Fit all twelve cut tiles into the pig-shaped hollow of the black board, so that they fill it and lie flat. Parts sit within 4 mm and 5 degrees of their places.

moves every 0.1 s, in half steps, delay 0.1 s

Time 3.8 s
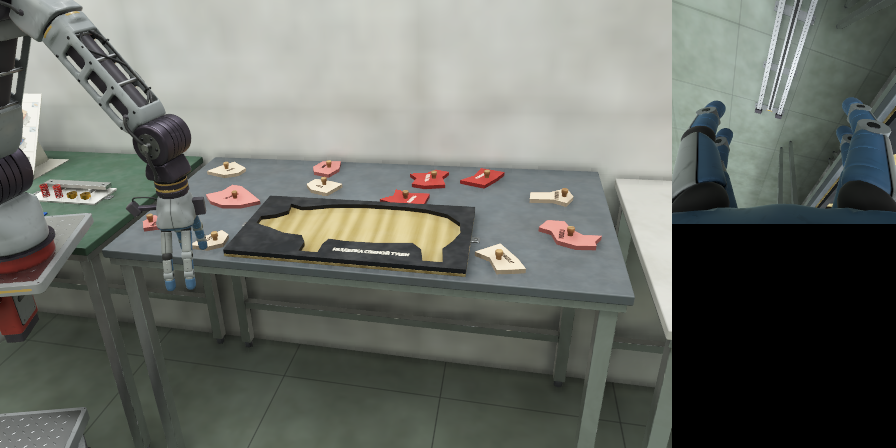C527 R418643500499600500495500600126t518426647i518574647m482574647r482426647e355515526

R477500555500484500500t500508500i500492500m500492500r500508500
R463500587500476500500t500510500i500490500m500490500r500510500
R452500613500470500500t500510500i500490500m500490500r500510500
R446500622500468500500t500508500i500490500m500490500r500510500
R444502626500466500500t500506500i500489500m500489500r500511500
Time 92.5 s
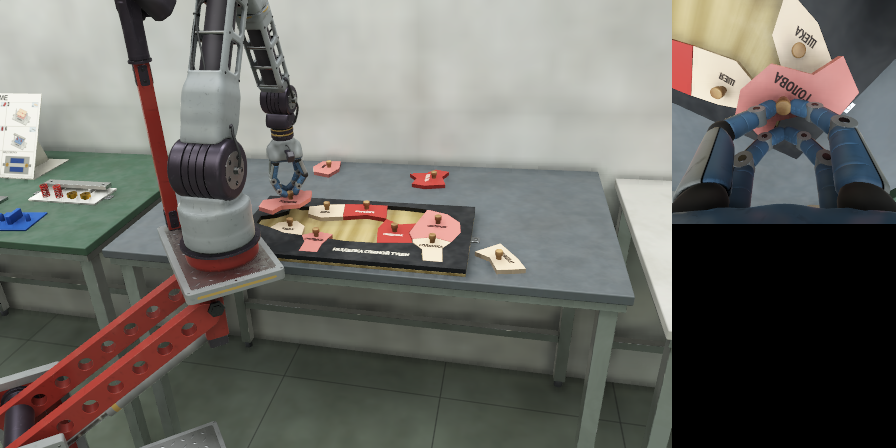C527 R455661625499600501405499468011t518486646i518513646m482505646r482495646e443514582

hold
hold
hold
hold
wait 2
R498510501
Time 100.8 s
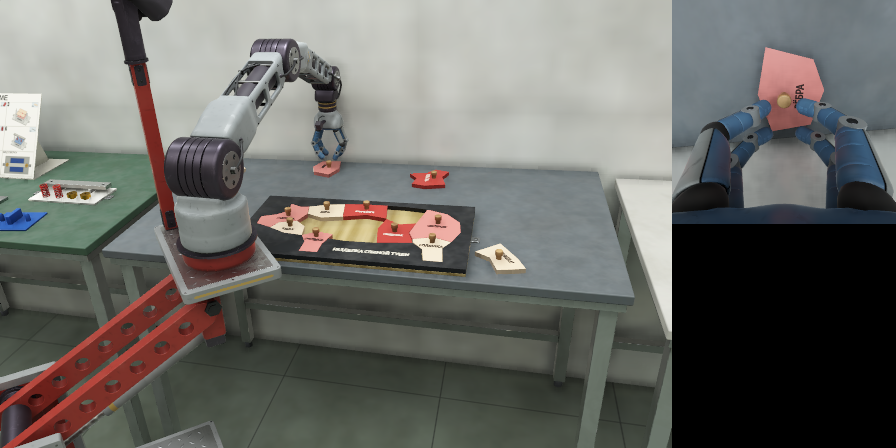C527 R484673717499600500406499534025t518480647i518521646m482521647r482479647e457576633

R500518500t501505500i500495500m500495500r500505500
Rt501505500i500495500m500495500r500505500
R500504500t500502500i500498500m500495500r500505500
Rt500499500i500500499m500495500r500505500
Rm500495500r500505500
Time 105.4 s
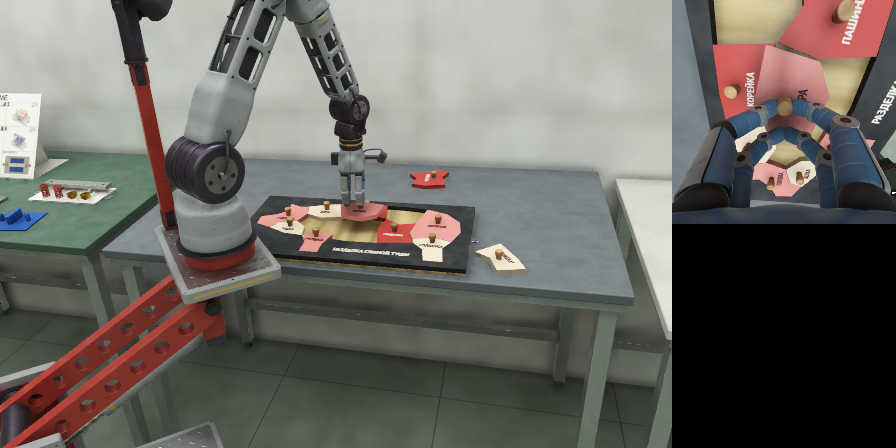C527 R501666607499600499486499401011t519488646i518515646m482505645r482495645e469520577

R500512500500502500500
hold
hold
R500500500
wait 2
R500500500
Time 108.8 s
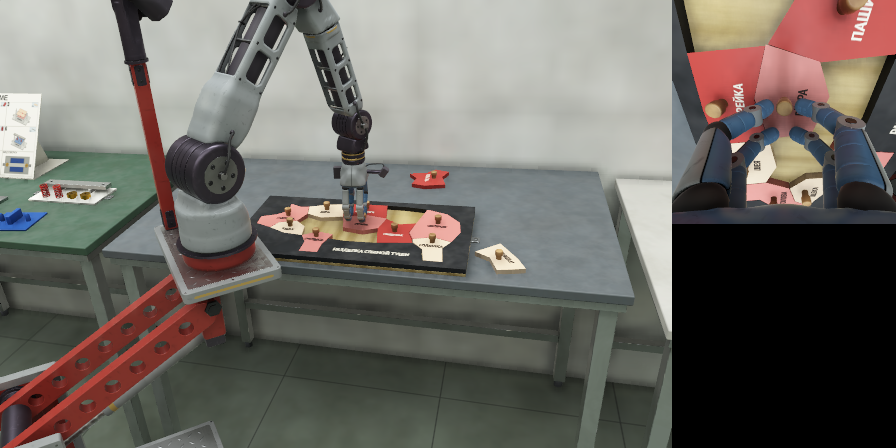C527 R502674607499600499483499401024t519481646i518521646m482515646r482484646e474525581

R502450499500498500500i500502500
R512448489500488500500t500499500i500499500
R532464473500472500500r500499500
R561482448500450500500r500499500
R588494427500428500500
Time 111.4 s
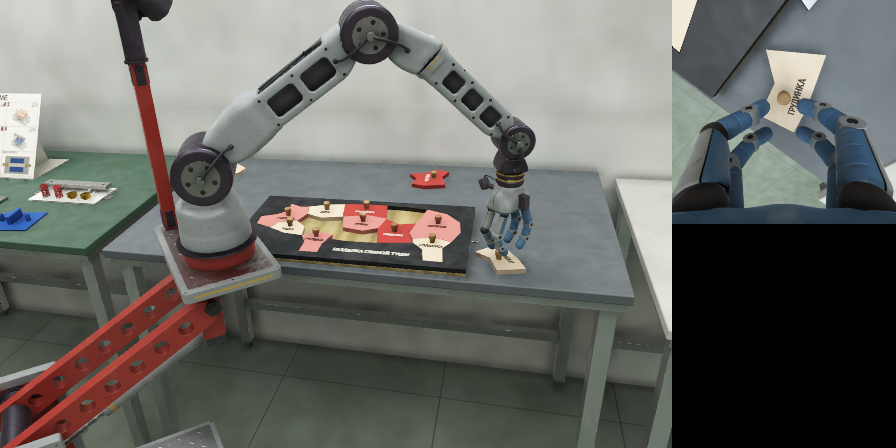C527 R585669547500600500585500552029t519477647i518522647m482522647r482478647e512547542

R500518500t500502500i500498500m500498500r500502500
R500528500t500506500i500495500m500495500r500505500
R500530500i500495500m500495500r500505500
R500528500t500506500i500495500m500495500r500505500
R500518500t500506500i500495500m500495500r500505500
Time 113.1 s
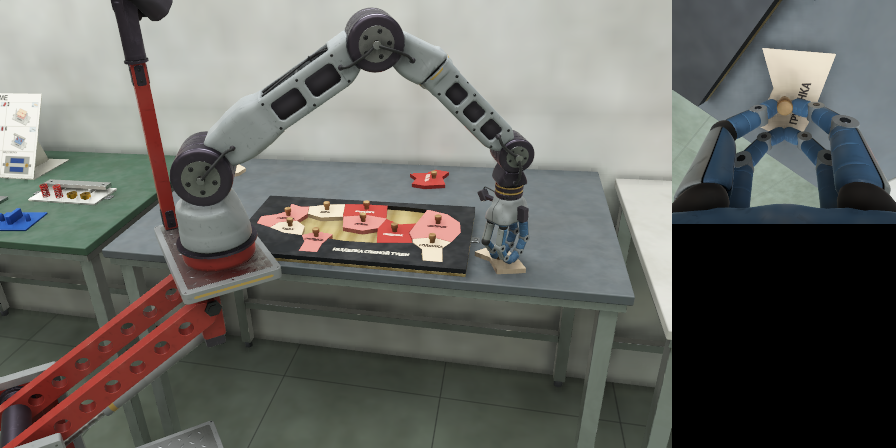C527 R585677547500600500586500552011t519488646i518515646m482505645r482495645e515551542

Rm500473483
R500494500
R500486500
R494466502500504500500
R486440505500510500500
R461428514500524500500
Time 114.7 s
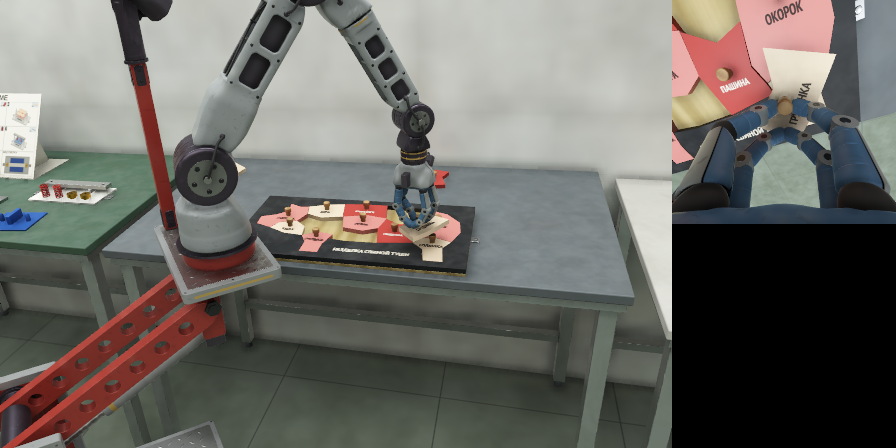C527 R533661569501600499580499440011t519488646i518515646m482505645r482495645e482520554

R375500565501588502500
R382508565501584502500
R391518561501578502500
R416530548501562502500
R447538529501540502500
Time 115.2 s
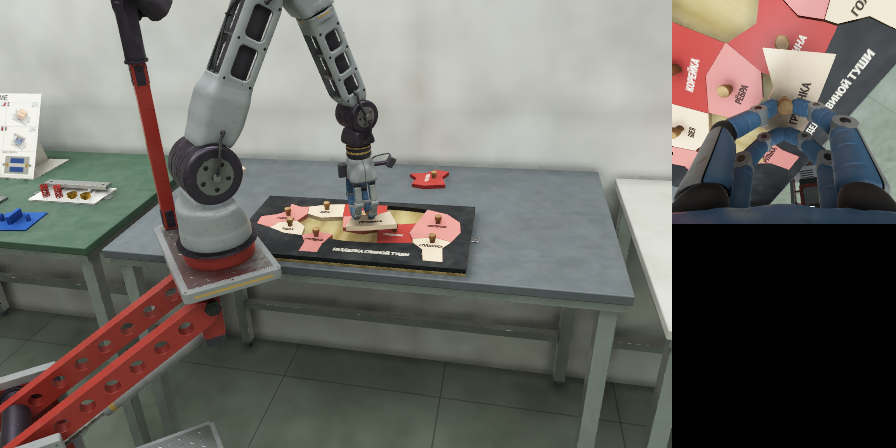C527 R503663585500600499520499402011t519488646i518515646m482505645r482495645e468515563

R476536514501520502500
R492526506500508500500
R498512501
R500504500
hold
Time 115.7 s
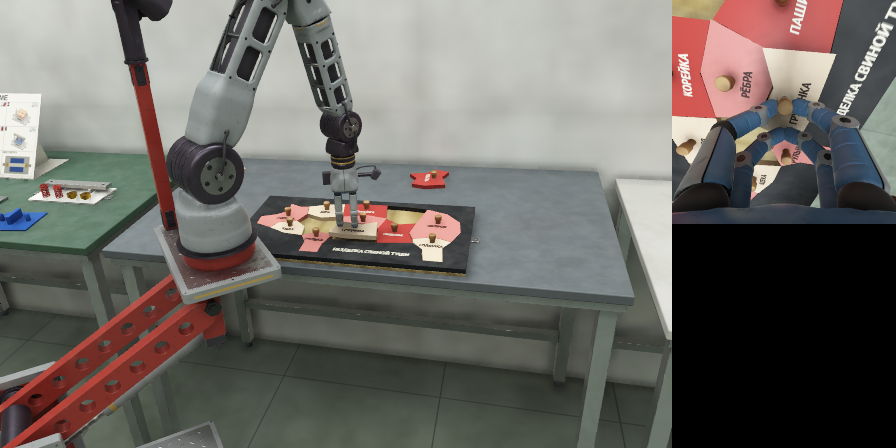C527 R496670589500600498500498400011t519488646i518515646m482505645r482495645e470518570

hold
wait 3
R500502500
R499504498
R499508498
R500508500
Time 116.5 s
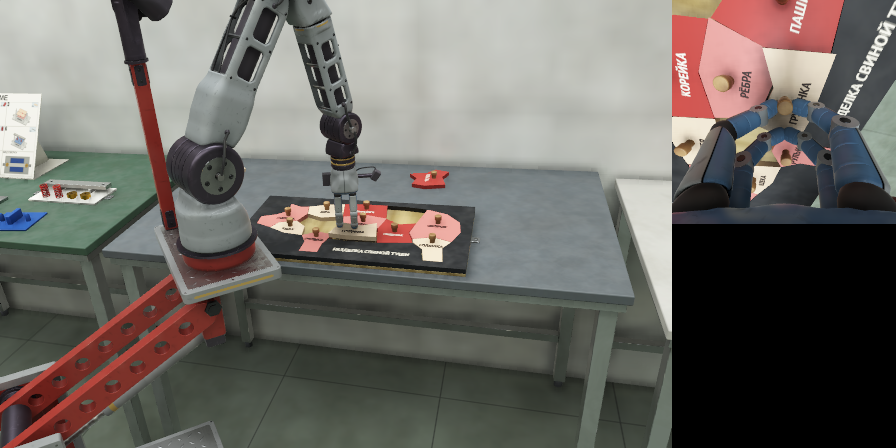C527 R495670589500600498501498400011t519488646i518515646m482505645r482495645e470518571

R503510501
R502510499
R502512499
R499512498
R500510500
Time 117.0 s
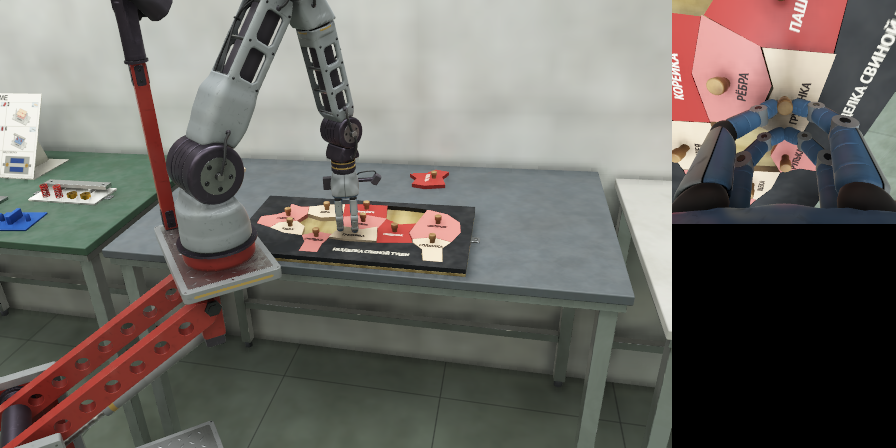C527 R496673588500600498501498400011t519488646i518515646m482505645r482495645e473520572

R502508499
hold
hold
R500500500
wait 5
Rt500512495i500481492m500484492r500516492
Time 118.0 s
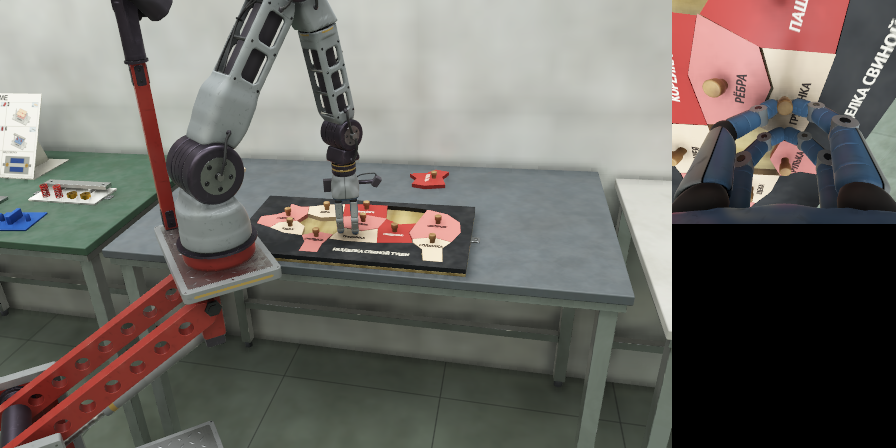C527 R496674588500600498501498400014t519486647i518516647m482506646r482494646e474521573

Rt500501500i500498500m500498500r500502500
Rt500499500i500501500m500501500r500499500
hold
Rt500500499i500500499m500500499r500500499
Rt500499499i500500499m500500499r500500499
Rt500497500i500503500m500503500r500497500
Rt500496500i500503500
Rt500498500
Ri500501500m500506500r500494500
R500496500t500498500i500502500m500509500r500491500
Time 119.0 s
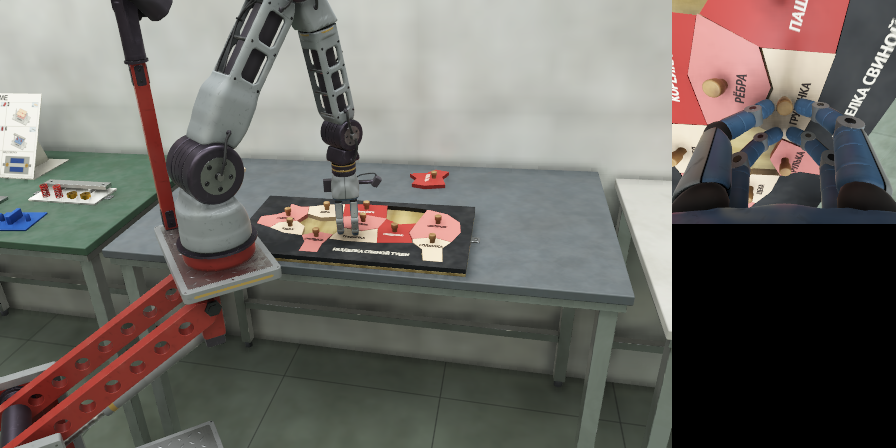C527 R496674588500600498501498400022t519482646i518520646m482510646r482490646e474521573

R500488500t500495501i500504501m500511501r500489501
R498472501i500503500
R498452501i500501500m500505501r500495501
R491446511500498500500
R474460530500492500500
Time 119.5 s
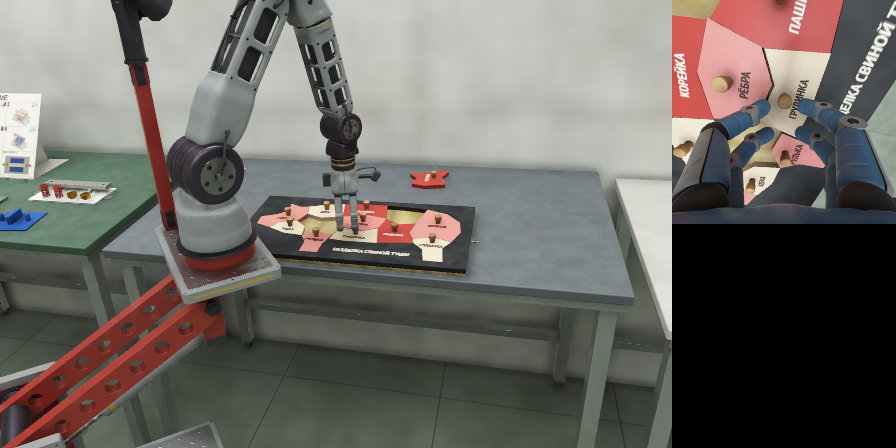C527 R496669588500600499501499400029t519478647i518523647m482521647r482479647e469517570

R454482556500486500500
R433494583500482500500
R420500599501478502500
R413500606501476502500
R411500607501476502500
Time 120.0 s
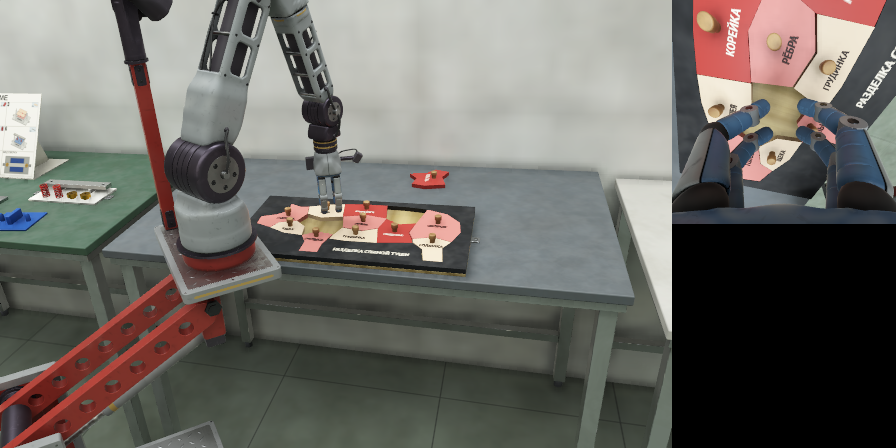C527 R483664604500600498513498401029t519477647i518523647m482522647r482478647e458514575

R411500610501476502500
R412500609501476502500
R414500608501476502500
R414500608501478502500
R412502609501478502500
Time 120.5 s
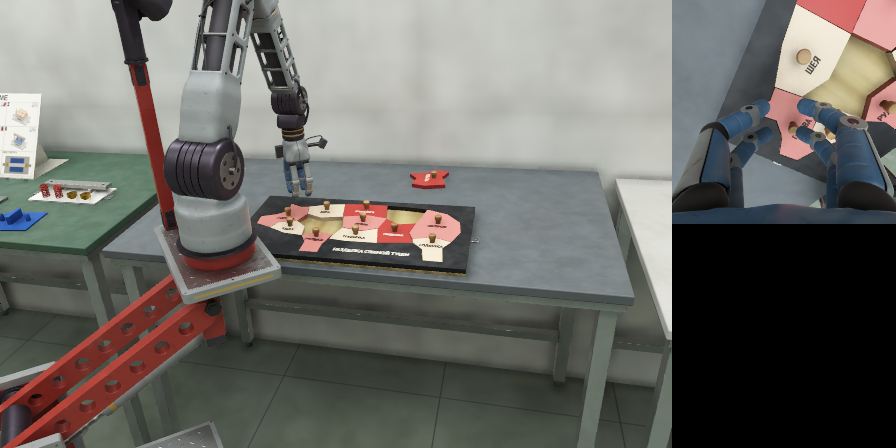C527 R462664631501600498533498406029t519477647i518523647m482522647r482478647e445518589

R412500609501476502500
R414500608501476502500
R414500608503476501500
R415500610503476501500
R415498610501476502500
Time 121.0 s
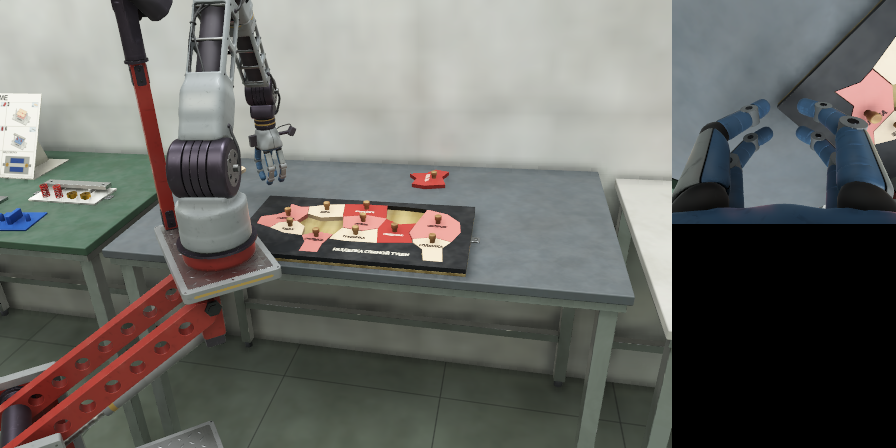C527 R440664658501600499552498414029t519477647i518523647m482522647r482478647e433525602

R417500608501476502500
R414500608501476502500
R414500608501476502500
R415500610501476502500
R417500608503476501500
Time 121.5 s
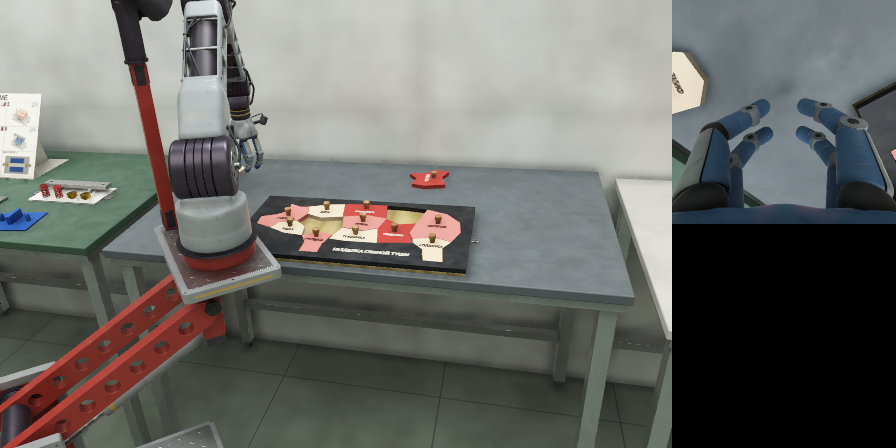C527 R418664685500600499569499427029t519477647i518523647m482522647r482478647e421537616

R417502608503476501500
R416504607503476501500
R424514598501480502500
R440522578501484502500
R461528553501488502500
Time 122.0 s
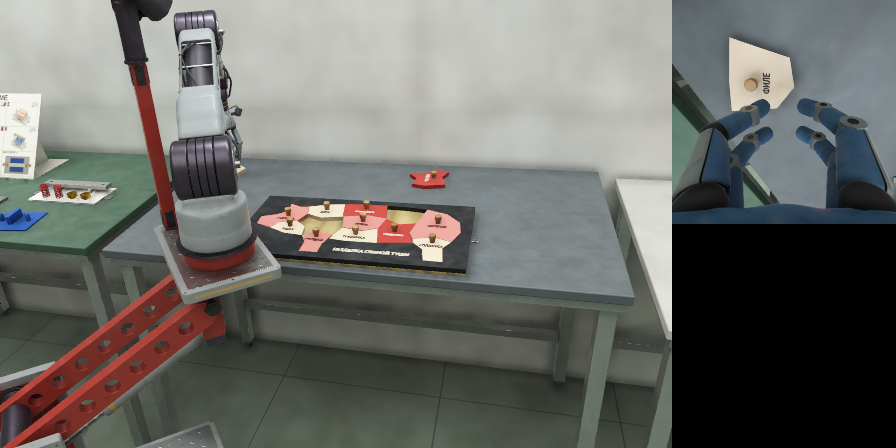C527 R398665712500600499582499443029t519477647i518523647m482522647r482478647e411558629

R479520526
R492512510
hold
hold
hold
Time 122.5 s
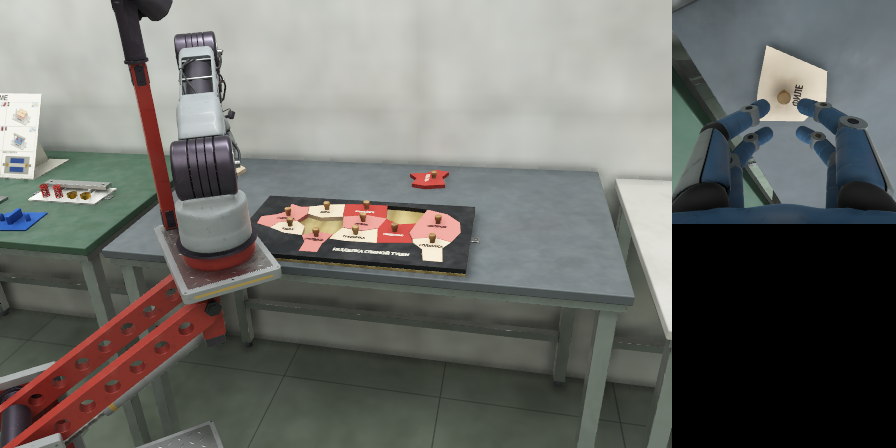C527 R392669719500600499585500447029t519477647i518523647m482522647r482478647e408569634

hold
hold
R503508501
R503518501t500503500i500498500m500498500r500502500
R503528501t500506500i500495500m500495500r500505500
R501530502m500495500r500505500
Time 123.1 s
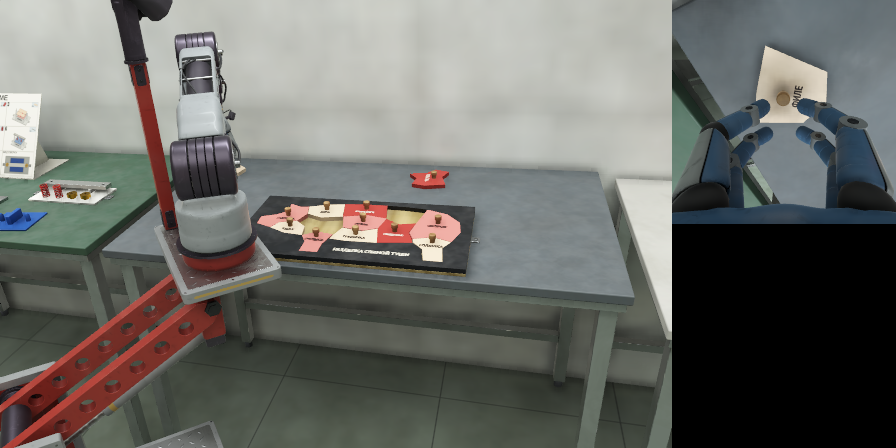C527 R393671719500600500585500447029t519478647i518522647m482522647r482478647e408569634

R501526502t500506500i500495500m500495500r500505500
R500518500t500506500i500495500m500495500r500506500
R500508500t500506500i500495500m500495500r500505500
Rt500501500i500499500m500495500r500506500
Rm500494500r500506500
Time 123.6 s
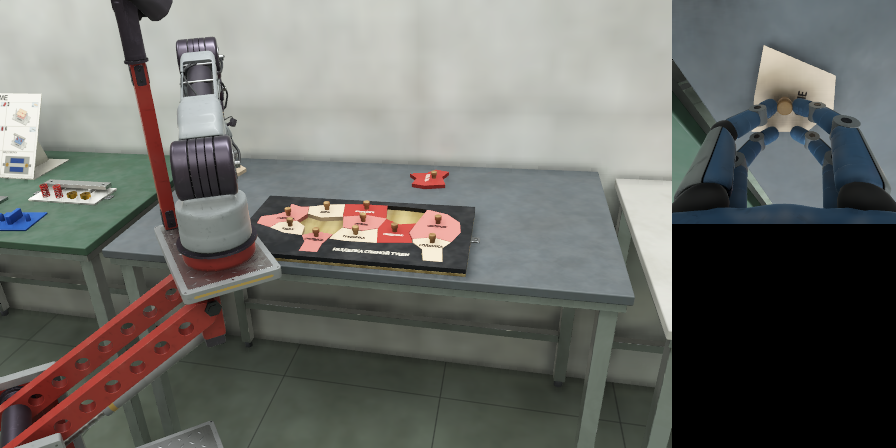C527 R393676719500600500585500447014t519486647i518517647m482514647r482486647e408572635

Rt500500499m500494500r500506500
Ri500500499m500494499r500506499
Rt500503499i500498499m500498499r500502499
Rt500511496i500486495m500488494r500512494
Rt500518492i500474489m500478487r500523487
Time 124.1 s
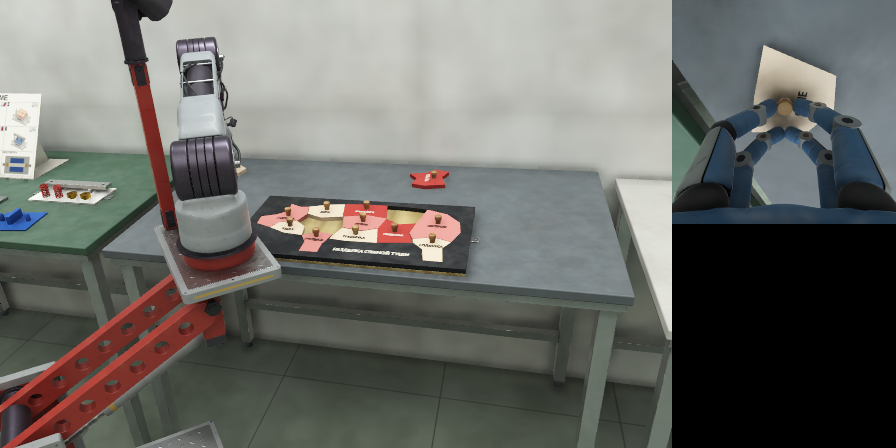C527 R393676719500600500585500447015t519486647i518517647m482507646r482493646e408572635

Rt500523488i500467482m500471481r500529481
Ri500468483m500472482
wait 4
R498498501
hold
hold
hold
R499490498
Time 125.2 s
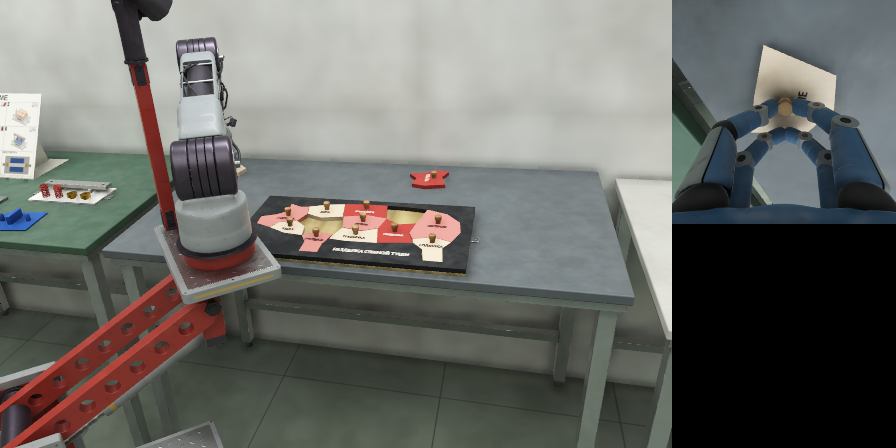C527 R393676719500600500585500447011t519488646i518515646m482505645r482496645e408573635

R501478497
R505452494500502500500
R520432486500504500500
R545430467500510500500
R572450446500516500500
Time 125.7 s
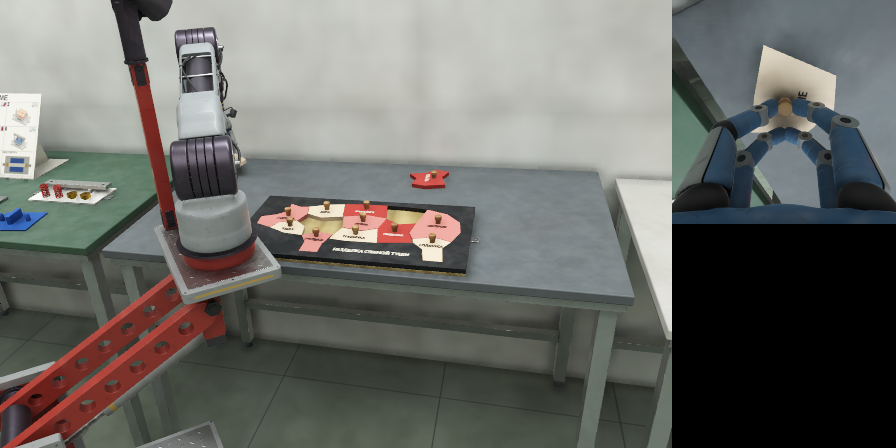C527 R394668718500600500584500446011t519488646i518515646m482505645r482496645e409566633

R592474429499522498500
R599490422499524498500
R602498420499524498500
R604500418500524500500
R605500420500524500500
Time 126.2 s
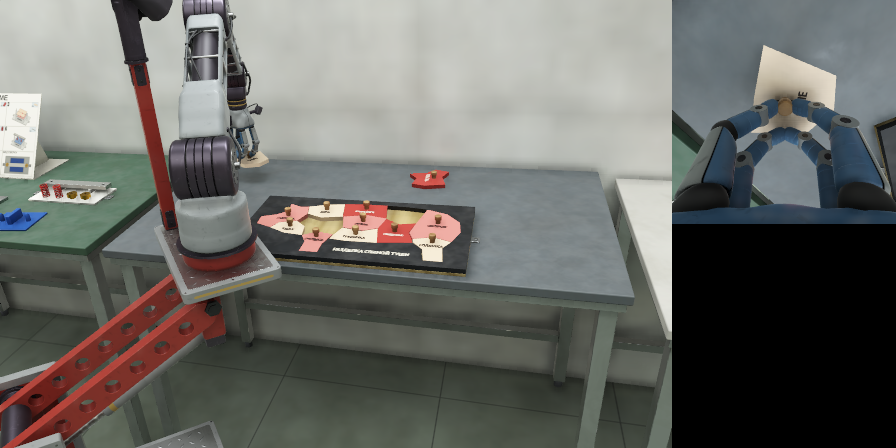C527 R418661699500600500572500431011t519488646i518515646m482505645r482496645e420546622

R605500420500524500500
R605500420499524498500
R604500418499524498500
R605500420497524499500
R605498420497524499500
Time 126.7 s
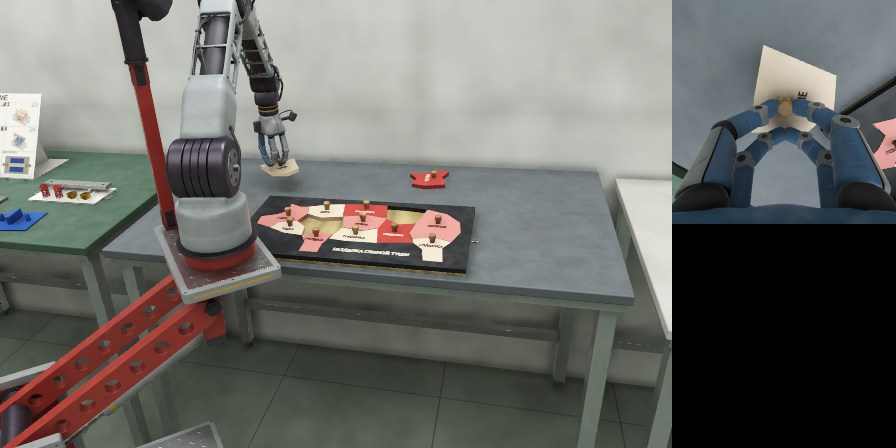C527 R444661679500600500556500417011t519488646i518515646m482505645r482496645e434533612

R605500420499524498500
R605500420499524498500
R605500420500524500500
R606498422500524500500
R605500420499524498500
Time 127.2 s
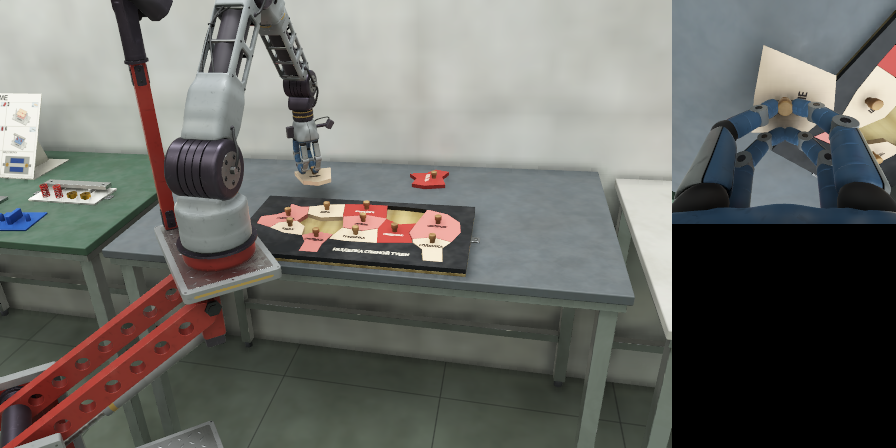C527 R471661659499600500537500407011t519488646i518515646m482505645r482496645e448527601

R606500422499524498500
R605500420499524498500
R605500420499524498500
R605500420499524498500
R608498421499524498500
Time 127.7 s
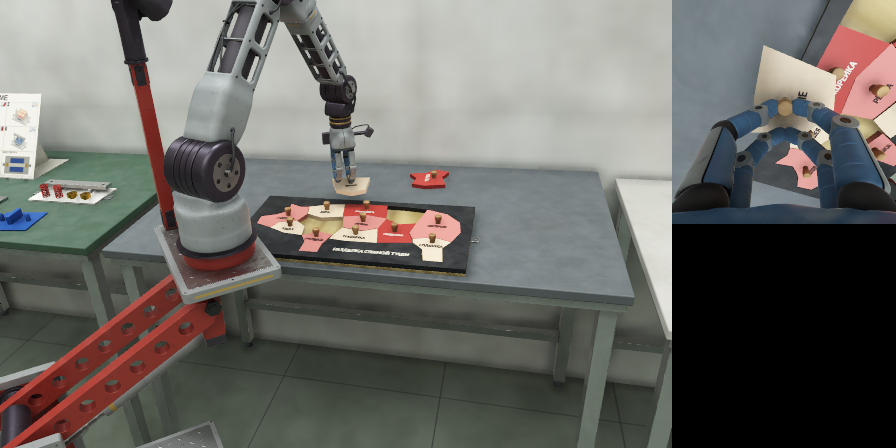C527 R497661639500600500517500401011t519488646i518515646m482505645r482496645e462525591

R608500421499526498500
R606502422499524498500
R597512426499522498500
R587522435499520498500
R561534455500514500500
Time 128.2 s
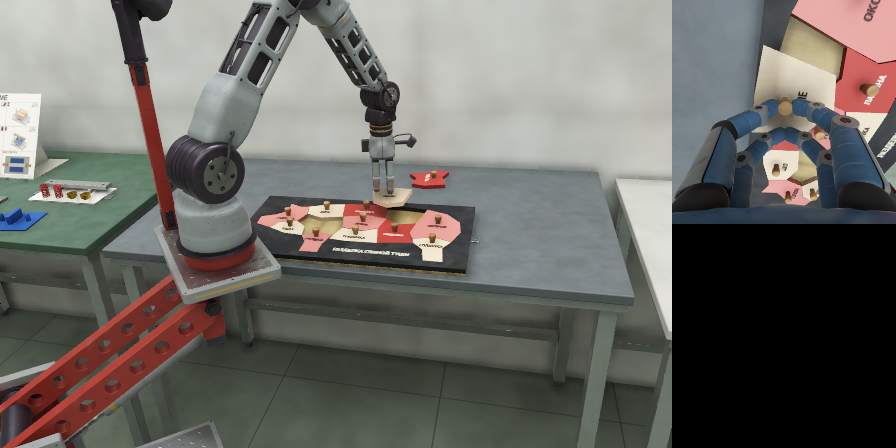C527 R523663619500600500496500400011t519488646i518515646m482505645r482496645e476526581

R535538473500508500500
R515532490
R503520498
R500508500499500498500
hold
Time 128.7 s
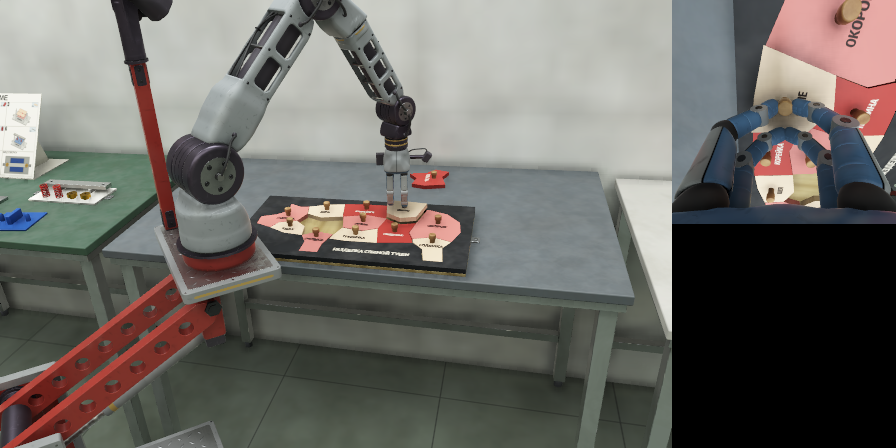C527 R530670614500600500491500400011t519488646i518515646m482505645r482496645e484531580

hold
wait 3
R499500503
R499502503
R501506502
R500508500
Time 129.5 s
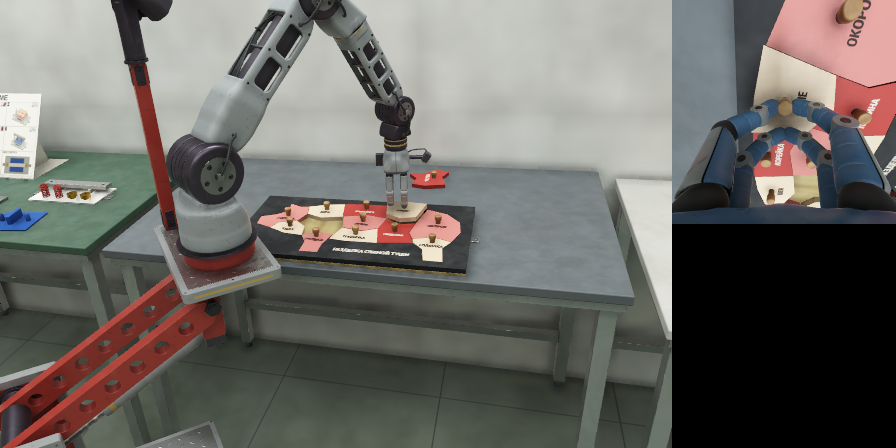C527 R530670615500600499491499400011t519488646i518515646m482505645r482496645e484531581

R500510500
R500512500
R500512500
R500510500
R500508500
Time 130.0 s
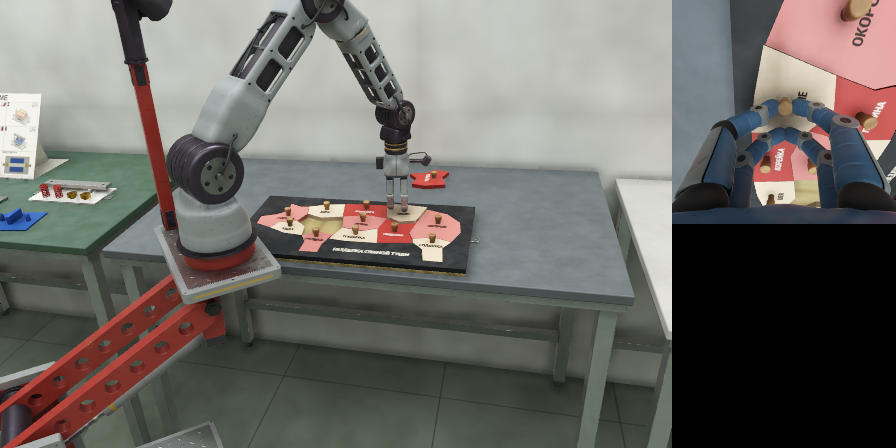C527 R530673615500600499491499400011t519488646i518515646m482505645r482496645e485533582

R500508500
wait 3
Rt500511496i500483493m500485493r500515493
Rt500501500i500499500m500499500r500501500
Rt500499500i500501500m500501500r500499500
hold
Rt500500499i500500499m500500499r500500499
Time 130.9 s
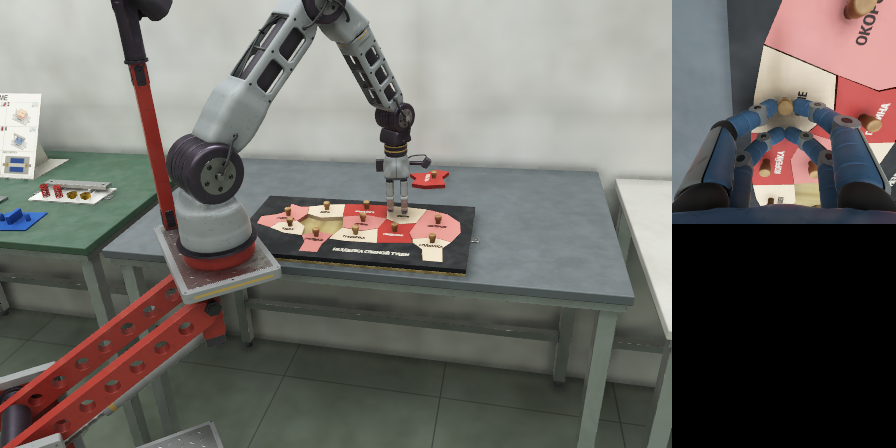C527 R530674615500600499491499400015t519486647i518517647m482508646r482494646e486534582

Rt500499499i500500499m500500499r500500499
Rt500496500i500503500m500503500r500497500
Rt500496500i500504500
Rt500498500i500503500m500503500r500497500
Rt500501500i500501500m500506501r500493501
R500496500t500498500i500502500m500509501r500490501
R500486500t500495500i500504500m500510501r500489501
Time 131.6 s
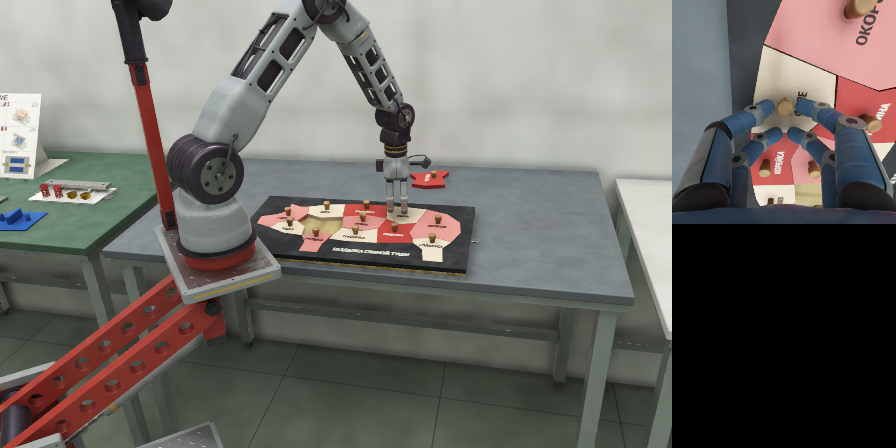C527 R530674615500600499491499400022t519483646i518521646m482512645r482489646e486534582

R500470500i500503500
R501450502i500501500m500504500r500495500
R506450513500490500500i500499500m500502500
R517464535500474500500
R530486562500454500500
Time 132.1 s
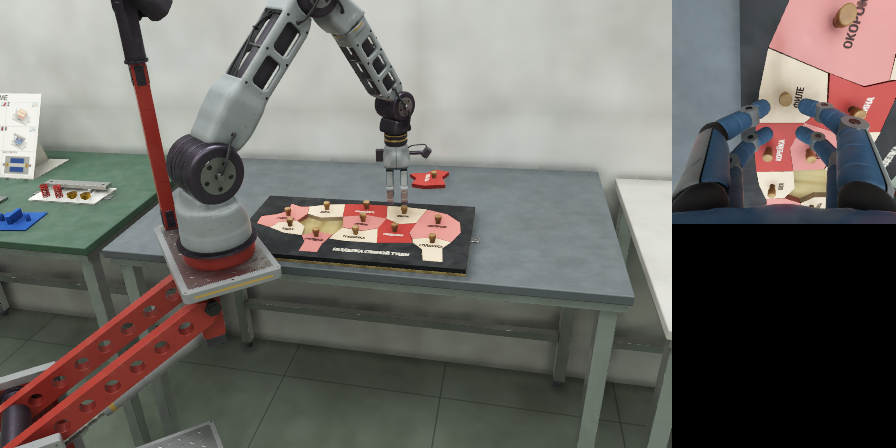C527 R530666616501600499493499400030t519478646i518524646m482522646r482478646e482529580

R546494587500434500500
R557500604500422500500
R562500611500418500500
R564500611500416500500
R567500614500416500500
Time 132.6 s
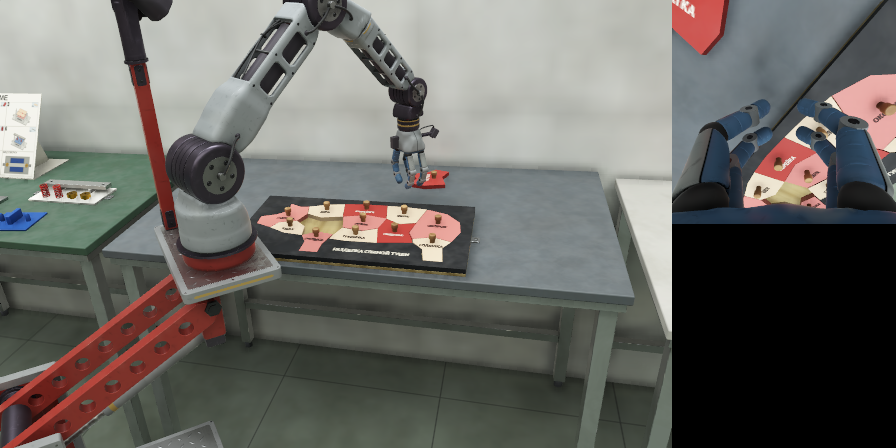C527 R542664637500600499546499411029t519478646i518523646m482522646r482477646e487540590

R567502614500416500500
R567506612502418499500
R560512602502426499500
R550522582502442499500
R535524558502460499500
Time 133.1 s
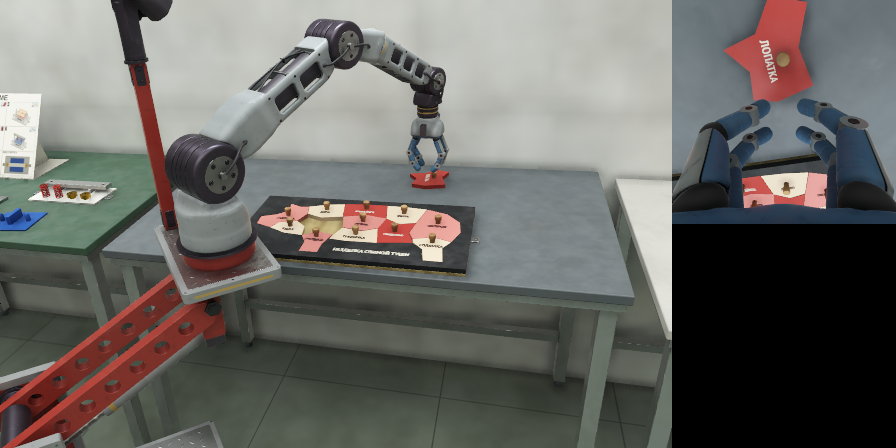C527 R557665662500600499591500458029t519478646i518523646m482522646r482477646e495565604

R519518531502480499500
R508510512502492499500
hold
R500502500
hold
